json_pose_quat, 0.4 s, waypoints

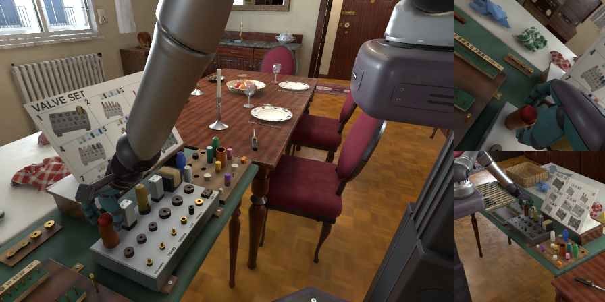R 597 255 130, 1 2 -100, 100 0 1, 45, tips 15 16 124, 24 76 126, 6 77 125, -10 41 60, -22 40 54. Base. Camera 183 541 558, 34 -81 -49, -92 -40 2
{"arm": {"position": [0.597, 0.255, 0.130], "rotation": [0.002, -0.708, -0.706, -0.011], "gripper": 0.045, "thumb": [0.015, 0.016, 0.124], "index": [0.024, 0.076, 0.126], "middle": [0.006, 0.077, 0.125], "ring": [-0.010, 0.041, 0.060], "little": [-0.022, 0.040, 0.054]}, "base": [0.000, 0.000, 0.000]}

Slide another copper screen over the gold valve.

{"arm": {"position": [0.594, 0.239, 0.166], "rotation": [0.002, -0.705, -0.709, -0.010], "gripper": 0.044, "thumb": [0.015, 0.017, 0.124], "index": [0.023, 0.076, 0.126], "middle": [0.006, 0.076, 0.125], "ring": [-0.010, 0.040, 0.065], "little": [-0.021, 0.039, 0.058]}}
